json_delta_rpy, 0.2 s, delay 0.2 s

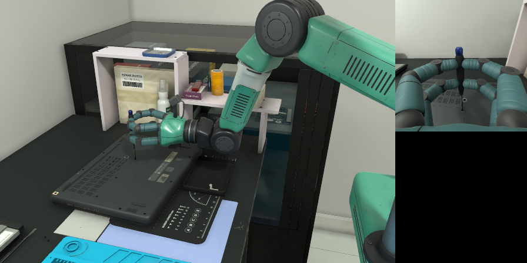R 282 699 907, -5 100 1, 100 5 0, 5, tips 18 -11 130, 18 9 130, -18 10 129, -18 -11 130. Camera -444 314 1280, 87 24 -44, 27 -96 0

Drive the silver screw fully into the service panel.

{"arm": {"position": {"x": 0.8, "y": -0.3, "z": 0.0}, "rotation": {"roll": 0.1, "pitch": 0.0, "yaw": -7.7}, "grip": 0.00}}
